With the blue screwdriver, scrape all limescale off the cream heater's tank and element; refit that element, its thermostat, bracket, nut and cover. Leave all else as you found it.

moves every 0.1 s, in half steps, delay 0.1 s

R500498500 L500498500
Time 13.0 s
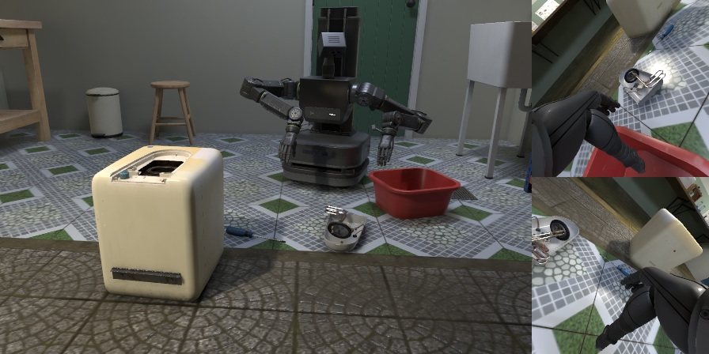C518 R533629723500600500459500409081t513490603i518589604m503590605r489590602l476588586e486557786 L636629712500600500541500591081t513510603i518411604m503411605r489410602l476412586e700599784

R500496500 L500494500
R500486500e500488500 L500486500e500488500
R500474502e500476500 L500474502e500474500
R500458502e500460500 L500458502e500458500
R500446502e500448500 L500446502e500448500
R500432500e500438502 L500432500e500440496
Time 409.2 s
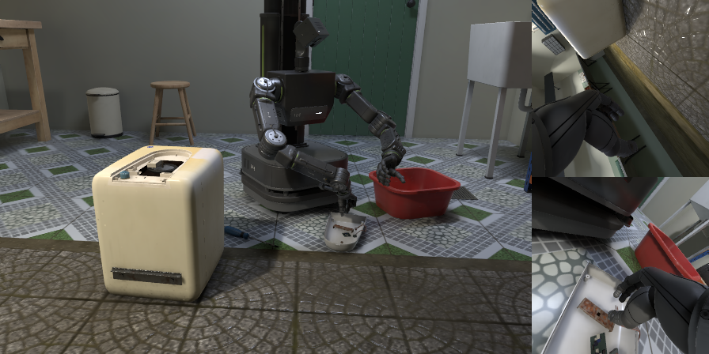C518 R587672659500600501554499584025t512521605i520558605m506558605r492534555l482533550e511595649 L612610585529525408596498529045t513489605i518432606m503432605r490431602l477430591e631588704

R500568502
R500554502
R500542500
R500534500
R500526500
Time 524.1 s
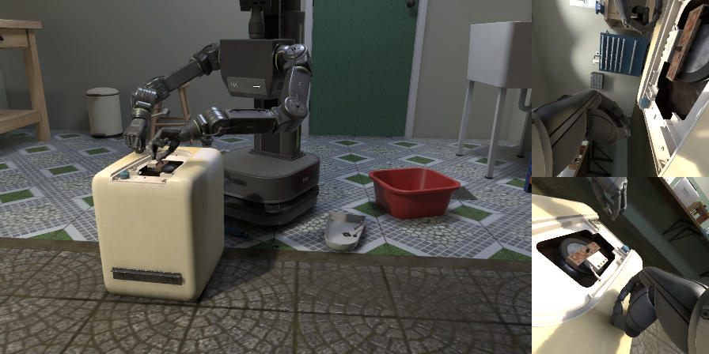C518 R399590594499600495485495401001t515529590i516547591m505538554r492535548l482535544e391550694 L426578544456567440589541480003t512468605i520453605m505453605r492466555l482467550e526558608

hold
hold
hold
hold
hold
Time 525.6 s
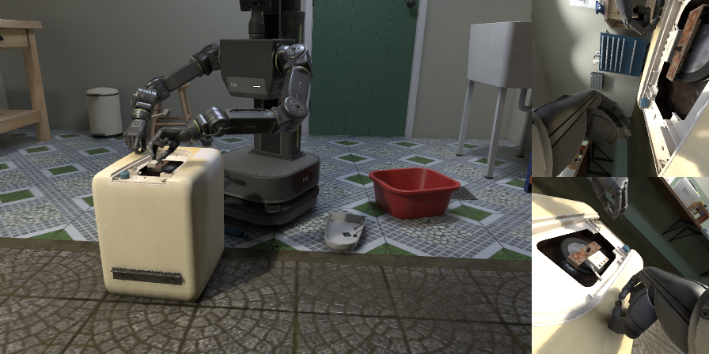C518 R400591594499600495485495401009t514523590i515552591m505537556r492535549l482534544e391551694 L426578544456567440589541480003t512468605i520453605m505453605r492466555l482467550e526558608

Rm500500505l501498503
Rr500500503
Rt500500501l501499502
Rm500500501r500500502l500500501
Rm500500501l500500501
Rl500500501
hold
hold
Rl500501501
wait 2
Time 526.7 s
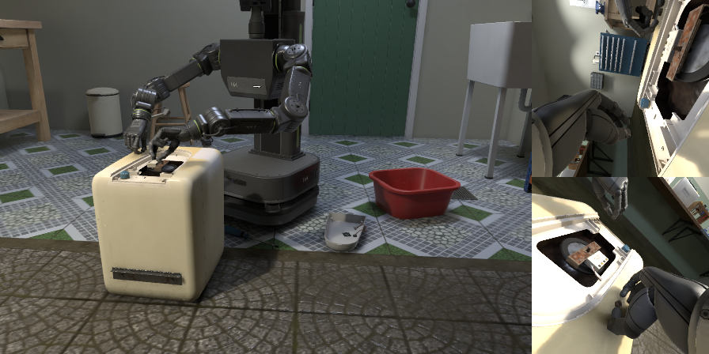C518 R399590594499600495485495401011t514523591i515555591m505537562r492534555l482532549e391550694 L426578544456567440589541480003t512468605i520453605m505453605r492466555l482467550e526558608

hold
hold
R500502502
R500504502t501501499
hold
hold
hold
Rt500500501
hold
Rt500499501
hold
Rt500499501
hold
Rt499499502
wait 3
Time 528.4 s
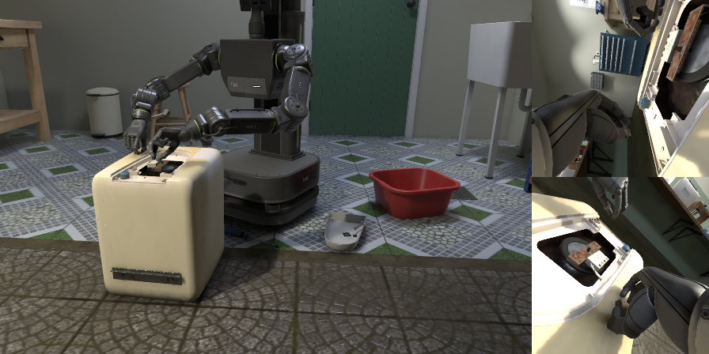C518 R399591594499600495485495401010t514524590i515555591m505537562r492534555l482533550e391551694 L426578544456567440589541480003t512468605i520453605m505453605r492466555l482467550e526558608

R500504502t500498502
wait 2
Rt500504501i500496501
Rt500504500
Ri501495500
Ri501495500
Rt500501500i501495500
Ri500495500
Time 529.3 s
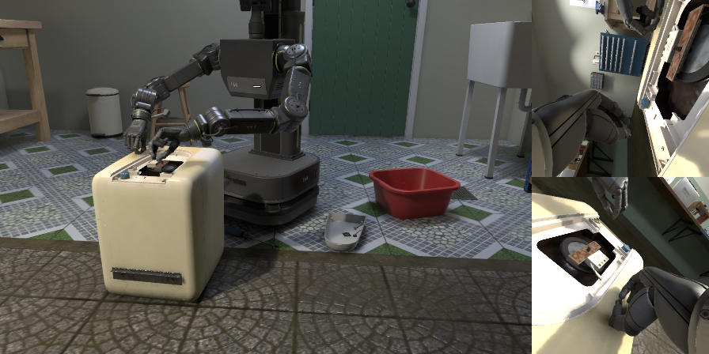C518 R399591594499600495485495401004t515528590i515551592m505537562r492534555l482533550e391551694 L426578544456567440589541480003t512468605i520453605m505453605r492466555l482467550e526558608

Rt500502500i500495500
Rt500500499i500499499
Rt501502498i501498498m500500497r500500498l500500498
hold
Rt500504499i500496499r500500497l501500498
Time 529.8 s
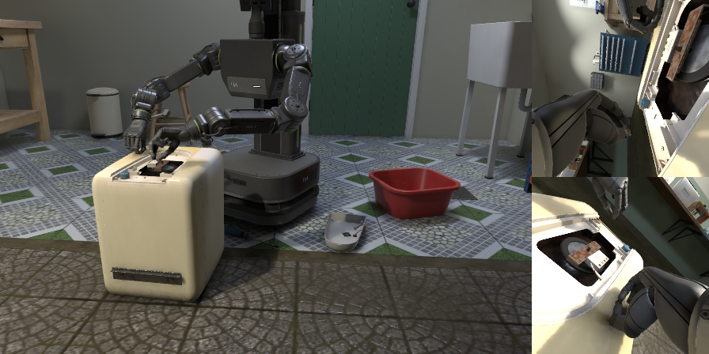C518 R399591594499600495485495401002t515528589i516547591m505537561r492534554l482533549e391551694 L426578544456567440589541480003t512468605i520453605m505453605r492466555l482467550e526558608

Rm500500497l501500498
hold
Rt501503500m500500497r500500498l500500498
hold
Rm500500497r500500498l500500498
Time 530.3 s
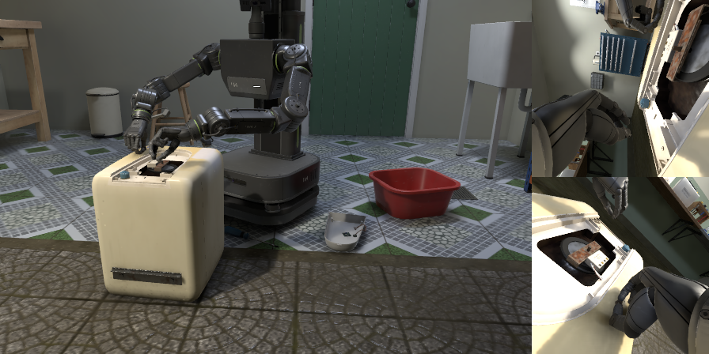C518 R399591594499600494485494401002t514528590i516547591m505537557r492534551l483533546e391551694 L426578544456567440589541480003t512468605i520453605m505453605r492466555l482467550e526558608

hold
Rm500501498r499501498l500501499
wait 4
R500496500
R500488502
R502480502
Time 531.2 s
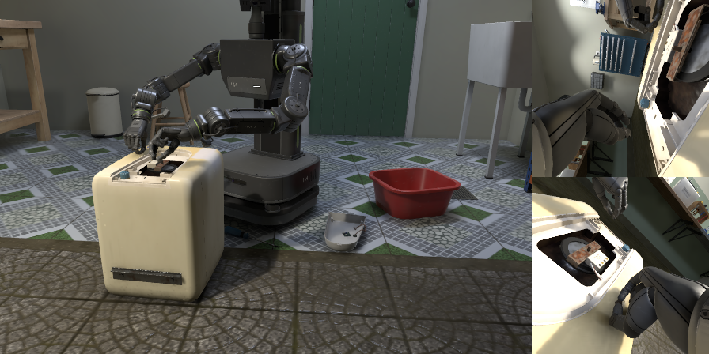C518 R399591594499600495485495401002t515528590i516547591m505538554r491535549l482534545e391551694 L426578544456567440589541480003t512468605i520453605m505453605r492466555l482467550e526558608

R502474502t500505498i501496498r500501499l500501499
hold
R500488500
hold
R500496500
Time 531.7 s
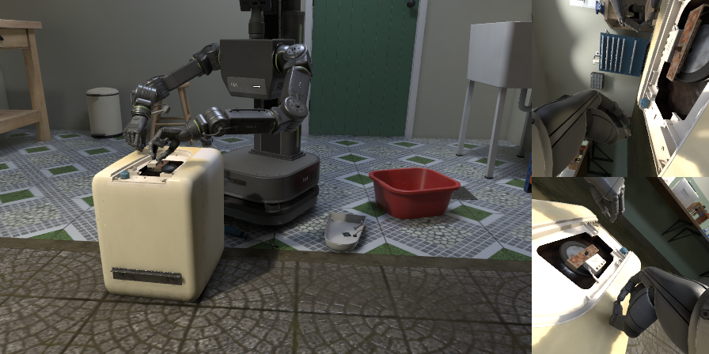C518 R400588594499600495485495401002t515528590i516546591m505538554r491536548l482535544e390550694 L426578544456567440589541480003t512468605i520453605m505453605r492466555l482467550e526558608

hold
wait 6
R500506500
R500510500
R500514500
R500512502
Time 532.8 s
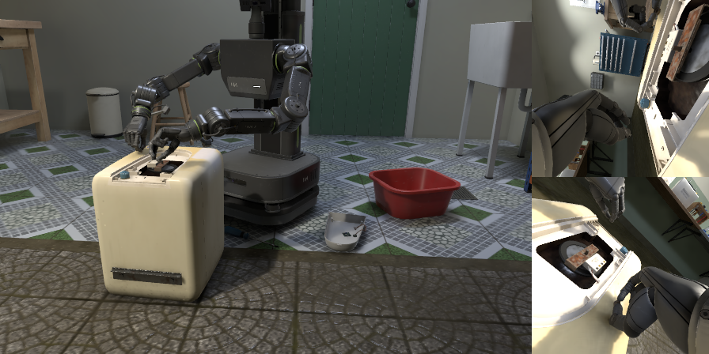C518 R399588594499600495485495401002t515528590i516546591m505538554r491536548l482535544e390550694 L426578544456567440589541480003t512468605i520453605m505453605r492466555l482467550e526558608

R502508502
R502506502
hold
hold
R500502500t501504499i500497499
Rt500501500i500499500
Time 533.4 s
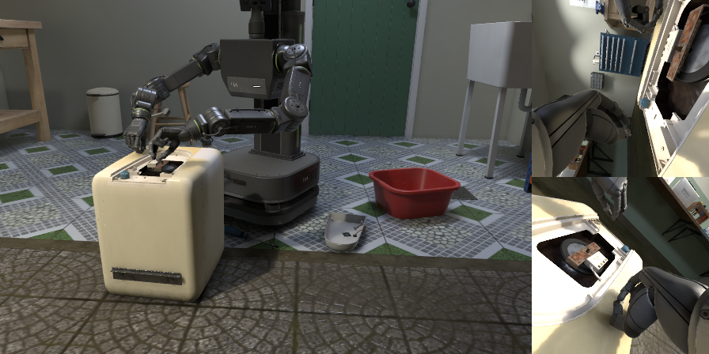C518 R399590594499600495485494401001t514528590i516546591m505538554r491536548l482535544e391551694 L426578544456567440589541480003t512468605i520453605m505453605r492466555l482467550e526558608

Rt500499500i500501500
Rt500498500i500502500
Rt500497500i500503500
Rt500497500i500503500
Rt500494500i499507500m500500502r500500501l500500501
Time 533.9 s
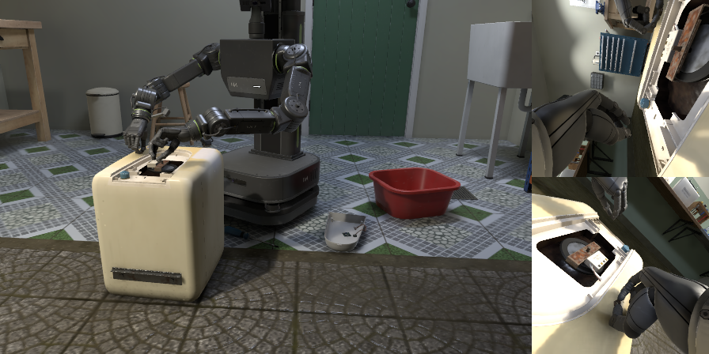C518 R399590594499600495485495401004t514527590i516548591m505538554r491536548l482535544e391551694 L426578544456567440589541480003t512468605i520453605m505453605r492466555l482467550e526558608

Rt500497500i499507500m500499504r500498503
Rm500499506l501498503
Rm500499506r500498503l500499503
Rr500499503
Rm500500503r500500502l500500501
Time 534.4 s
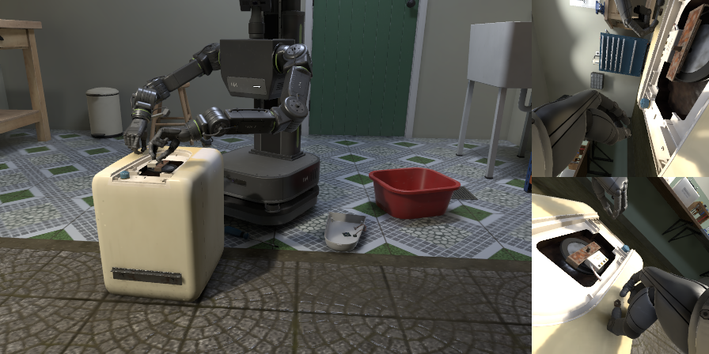C518 R399590594499600495485495401011t514523590i515556591m505536559r492533551l482534546e391551694 L426578544456567440589541480003t512468605i520453605m505453605r492466555l482467550e526558608

Rr500500502l500500501
Rl500500501
Rr500500502l500500501
Rl500500501
Rr500501501l501499502
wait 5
R504498502
hold
R504502502
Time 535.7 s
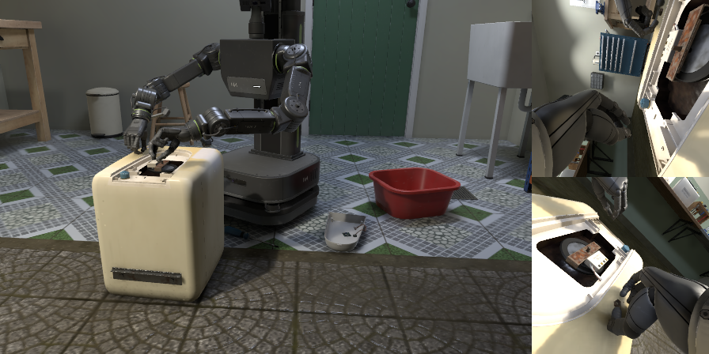C518 R399590594499600495485495401011t514523590i515556591m505536562r492534555l482533550e391551694 L426578544456567440589541480003t512468605i520453605m505453605r492466555l482467550e526558608

R504506500
R502506500
hold
hold
Rt501500501
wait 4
Rt501502501i500498500
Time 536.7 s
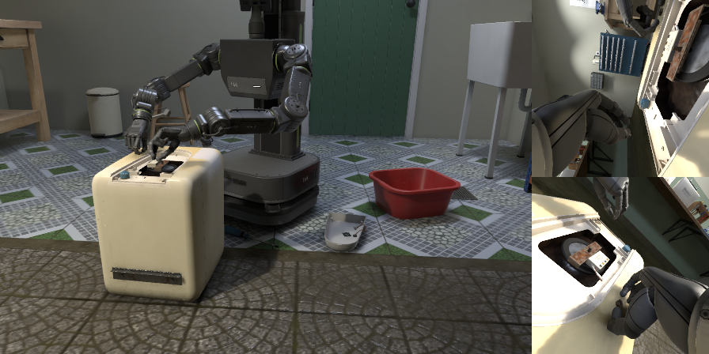C518 R400591594499600495485495401011t514523590i515556591m505536562r492534555l482533550e391551694 L426578544456567440589541480003t512468605i520453605m505453605r492466555l482467550e526558608

Rt500504501i500495500
hold
Ri500495500
Rt500502500i500495500
Ri500495500
Rt500502500i500495500
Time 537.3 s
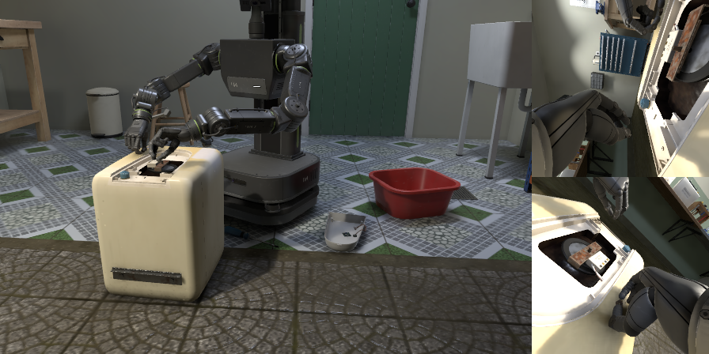C518 R400591594499600495485495401004t514527590i515550592m505536562r492534555l482533550e391551694 L426578544456567440589541480003t512468605i520453605m505453605r492466555l482467550e526558608

Ri500495500
Rt500500499i500499499
Rt501502499i501498498m500500498r500500498l500500498
Rm500500497
Rt501504499i501496499r500500497
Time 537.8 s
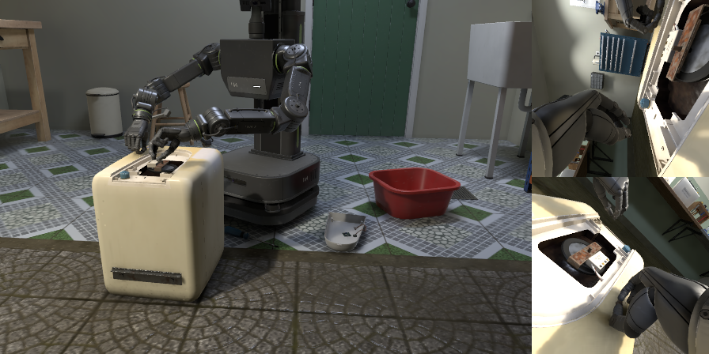C518 R400591594499600495485495401002t514527589i516547591m505536562r492534555l482533550e391551694 L426578544456567440589541480003t512468605i520453605m505453605r492466555l482467550e526558608

Rm500500497l501500498
Rm500500497r500500498
Rr500500498l501501498
Rm500500497r500500498l500500498
hold
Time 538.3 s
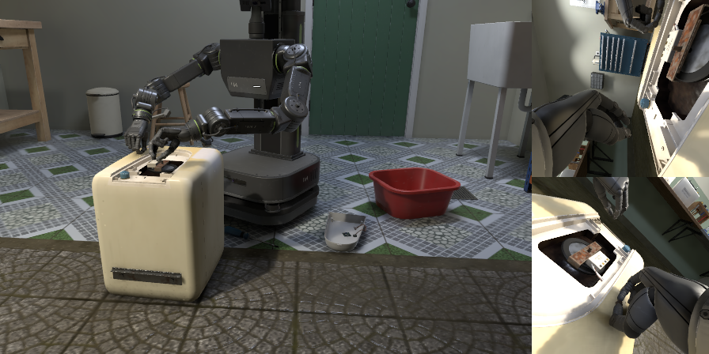C518 R400591594499600495485494401001t514528590i516546591m505536557r492534551l483533546e391551694 L426578544456567440589541480003t512468605i520453605m505453605r492466555l482467550e526558608

Rm500500498r500501498l500500498
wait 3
Rm500501499r500501499l500501500
hold
R502498502
R502492502
R500486502
R500482502
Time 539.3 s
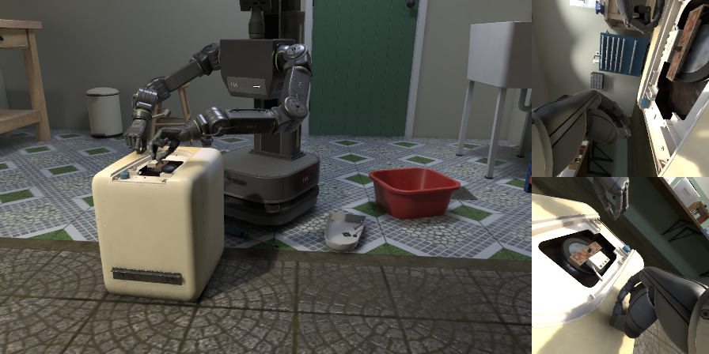C518 R400591594499600495485495401002t514528590i516546592m505537554r492536548l482534544e391551694 L426578544456567440589541480003t512468605i520453605m505453605r492466555l482467550e526558608

R500484502
Rt501505499i500496498
R500494500
R500496500
hold
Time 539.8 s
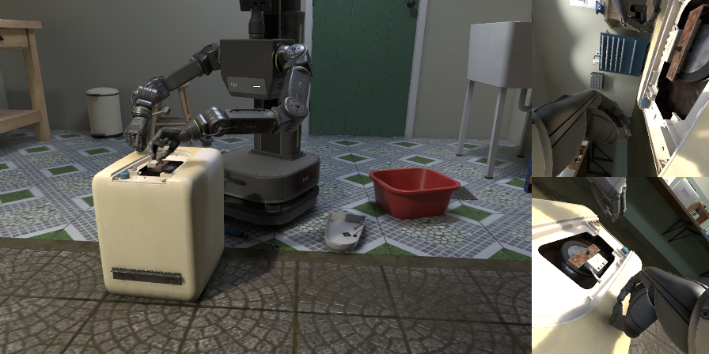C518 R400588594499600495485495401002t515528590i516546592m505537554r492536548l482534544e391550694 L426578544456567440589541480003t512468605i520453605m505453605r492466555l482467550e526558608

hold
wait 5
R500500502
R500502500
R500506500
R502506500e500496498
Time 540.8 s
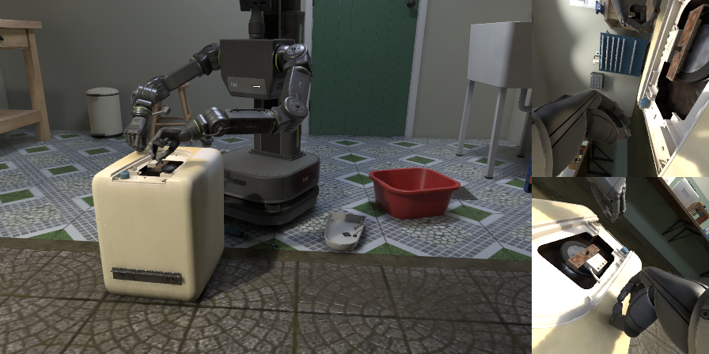C518 R400589594499600495485495401002t515528591i515546592m505537554r492536548l482534544e391550694 L426578544456567440589541480003t512468605i520453605m505453605r492466555l482467550e526558608

R502506502
R500506502
hold
hold
hold
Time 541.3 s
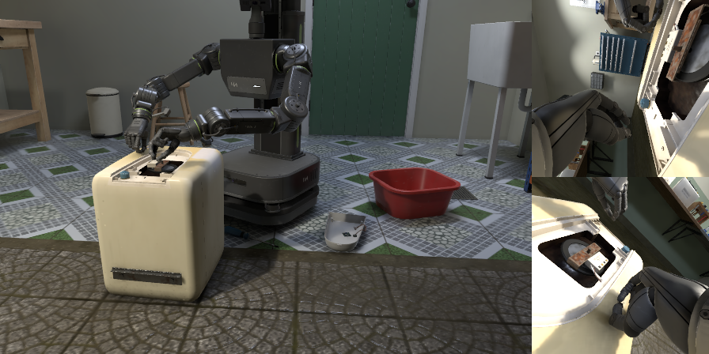C518 R400590594499600495485495401002t515528591i515546592m505537554r492536548l482534544e391550694 L426578544456567440589541480003t512468605i520453605m505453605r492466555l482467550e526558608

Rt500504498i501496498
Rt500501499i500499499
Rt500499500i500501500
Rt500498500i500502500
Rt500497500i500502500
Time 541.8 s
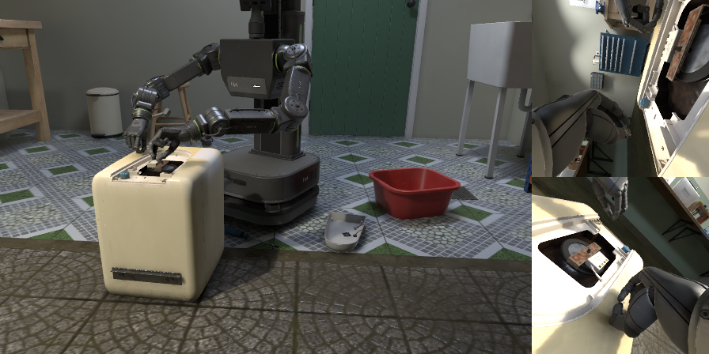C518 R400590594499600495485495401002t515528590i515547592m505537554r492536548l482534544e391550694 L426578544456567440589541480003t512468605i520453605m505453605r492466555l482467550e526558608

Rt500495500i499507500m500500502r500500501l500500501
Rt500495500i499508500m500499505r500500503l500500502
Rt500498500m500499506l500499503
Rm500499506r500500503
Rm500500504
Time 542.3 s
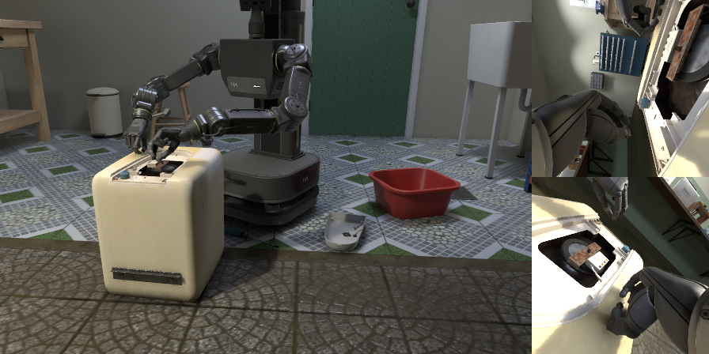C518 R400590594499600495485495401011t515523590i515555592m505536559r492535551l482534546e391550694 L426578544456567440589541480003t512468605i520453605m505453605r492466555l482467550e526558608

Rl500500501
Rr500500502l500500501
Rl500500501
Rl500500501
Rr500498502l501499502
hold
Rr500499501l500500501
Rl500500501
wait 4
R500498502
R496498502
R496500504500502500500
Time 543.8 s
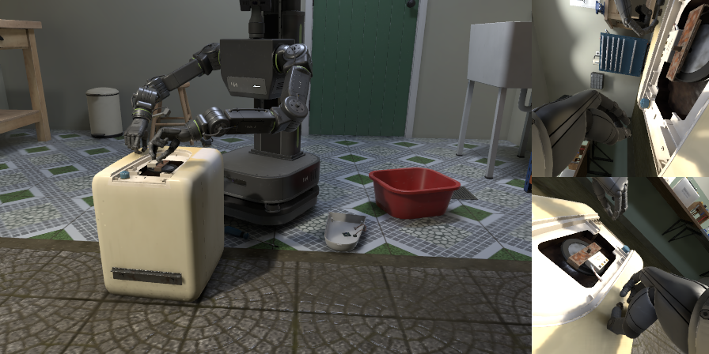C518 R400590594499600495485495401011t515523590i515556592m505536562r492534555l482533550e391550694 L426578544456567440589541480003t512468605i520453605m505453605r492466555l482467550e526558608

R494502503
R496504502
R498506502
hold
hold
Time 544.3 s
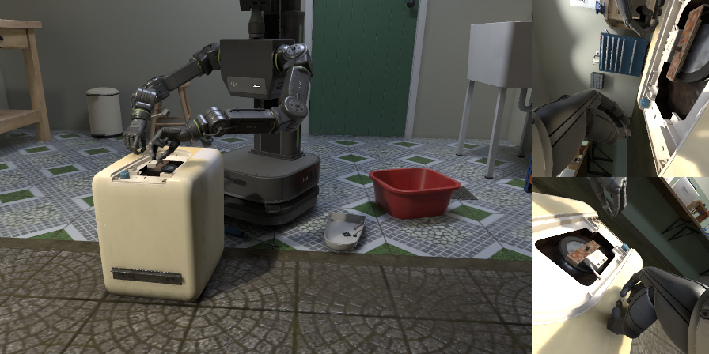C518 R399591594499600495484495401010t515523590i515556592m505536562r492534555l482533550e391550694 L426578544456567440589541480003t512468605i520453605m505453605r492466555l482467550e526558608

hold
hold
hold
Rt499499501
hold
hold
R500498502
R500496502
hold
hold
R500500500t500499501
R500504500
Rt501500500
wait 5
Rt500501501
hold
hold
R502502502
hold
hold
R502502500
hold
hold
Rt501504500i501495500
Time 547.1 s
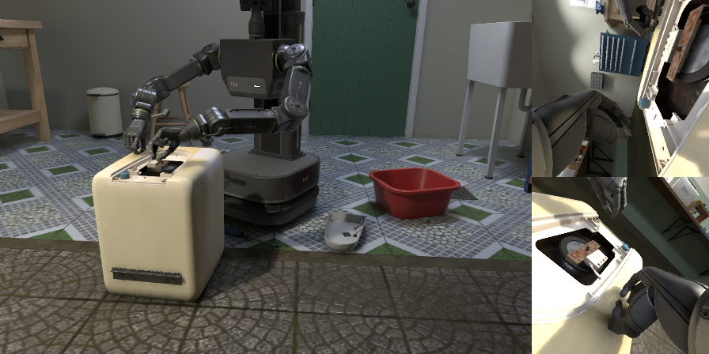C518 R399591595499600495484495401010t514524590i515556592m505536562r492534555l482533550e391550694 L426578544456567440589541480003t512468605i520453605m505453605r492466555l482467550e526558608

hold
Ri500495500
Ri500495500
Ri500495500
Rt500501500i501495500
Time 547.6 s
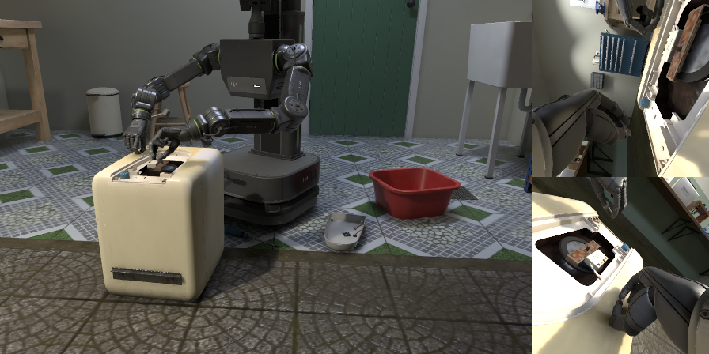C518 R399591594499600495484495401003t515528590i515550592m505536562r492534555l482533550e391550694 L426578544456567440589541480003t512468605i520453605m505453605r492466555l482467550e526558608

Rt500502500i501495500
Rt500500499i500498499l500500499
Rt500503498i500497498m500500498r500500498l500500498
Rm500500497l501500498
Rt501505499i501496499r500500497l501500498
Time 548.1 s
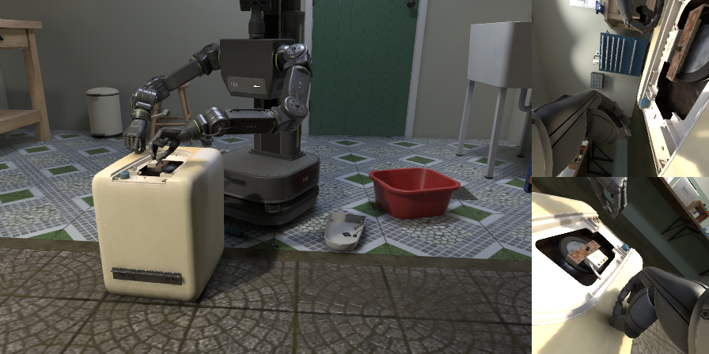C518 R399591594499600495484495401002t514527590i516547591m505537561r492534554l482533549e391550694 L426578544456567440589541480003t512468605i520453605m505453605r492466555l482467550e526558608

Rm500500497l501500498
hold
Rm500500497r500500498l500500498
hold
hold
Ri500496498m500500498r500501498l500501499
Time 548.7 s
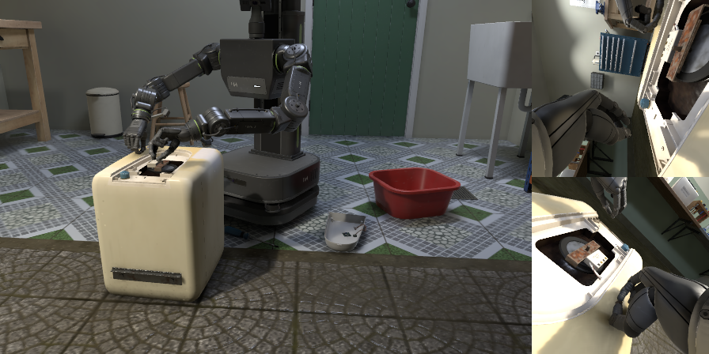C518 R399591594499600495484495401001t515528590i516547592m506537556r492534551l482533546e391550694 L426578544456567440589541480003t512468605i520453605m505453605r492466555l482467550e526558608

hold
hold
hold
Rm500501499r499501499l500501499
R500504502
R500506502
R500510502
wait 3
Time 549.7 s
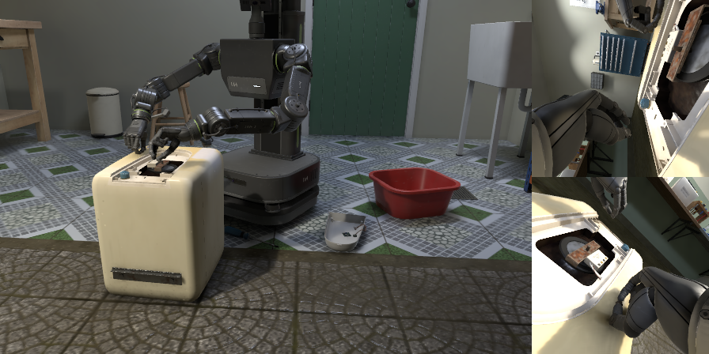C518 R399591594499600494484494401002t515528590i516547591m506538554r491535549l482535544e391550694 L426578544456567440589541480003t512468605i520453605m505453605r492466555l482467550e526558608

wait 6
Rt501503499i501497499m500500501
Rm500500502r500500501
Rt500502500i500498500l500499501
R502504502t500502500m500499502r500499502
R502500502m500499502l500499502
R500496502
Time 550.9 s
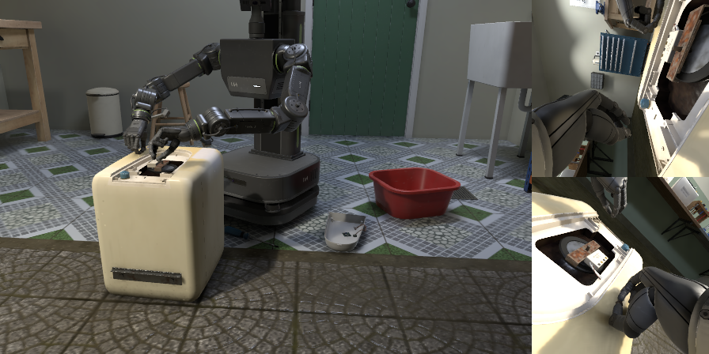C518 R399591594499600494484494401002t515528589i516547591m506537556r491535550l482534545e391550694 L426578544456567440589541480003t512468605i520453605m505453605r492466555l482467550e526558608

R500490502m500500502r500500501
R500484502r500500501
R500480500l501500501
Rr500500501
R500490500
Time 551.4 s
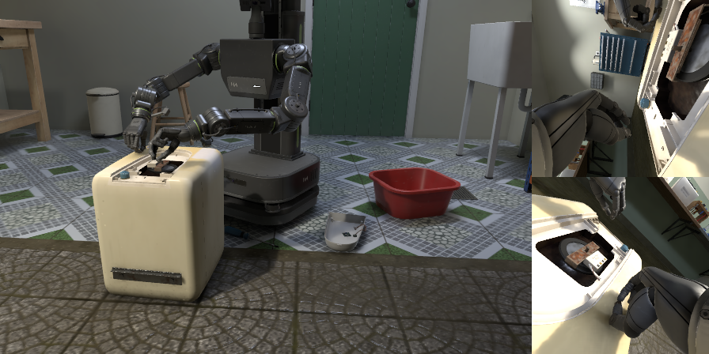C518 R399589595499600495484495401001t515528590i515547592m506537558r491534551l482533546e390550694 L426578544456567440589541480003t512468605i520453605m505453605r492466555l482467550e526558608

hold
hold
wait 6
R504492498
R506488497
R509482493
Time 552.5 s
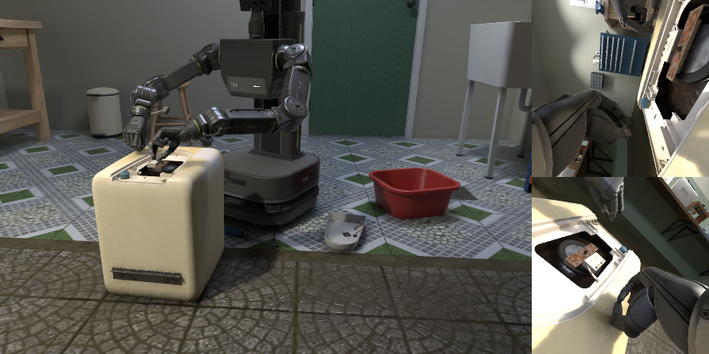C518 R399588594499600495484495401001t515528590i515547592m506537558r491535552l482533547e390549694 L426578544456567440589541480003t512468605i520453605m505453605r492466555l482467550e526558608

R511480493
R511480491
R511482493
R507486495
hold
